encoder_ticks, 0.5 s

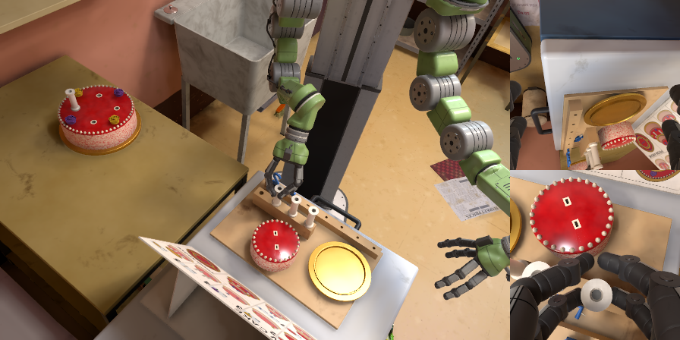R joints -20 -36 61 98 131 109 -105, 491 -110 128, 58 -4 -81, -6 -100 0, 2, tips 18 -8 147, 18 10 147, -18 19 147, -18 -16 146. L joints 32 27 42 32 157 146 -96, 577 346 114, 10 -58 -81, 95 -19 25, 126, tips 19 74 146, 18 -74 146, -18 -74 146, -18 74 146. Torso joints 754. Base. Camera 1152 -87 990, -63 -9 -77, -26 96 10
1819,1634,2745,3164,3544,3283,851,2,18,-8,147,18,10,147,-18,19,147,-18,-16,146,2410,2359,2530,2407,3833,3713,960,126,19,74,146,18,-74,146,-18,-74,146,-18,74,146,754,0,0,2048

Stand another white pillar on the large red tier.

1818,1634,2831,3150,3489,3384,782,0,18,-3,145,18,3,144,-18,13,145,-18,-11,144,2410,2359,2530,2407,3833,3714,960,126,19,75,146,18,-74,146,-18,-74,146,-18,74,146,753,0,0,2048
